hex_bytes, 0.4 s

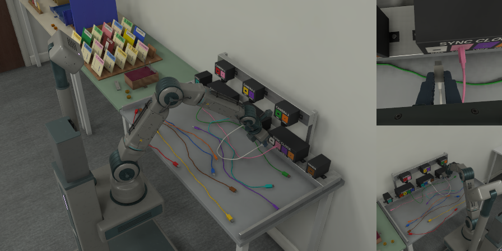R 314 1210 1414, 41 88 25, 54 -2 -84, 14. Base. Camera 1279, -1 62 79, 100 2 0

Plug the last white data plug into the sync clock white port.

80680180F800800800FFF800800800
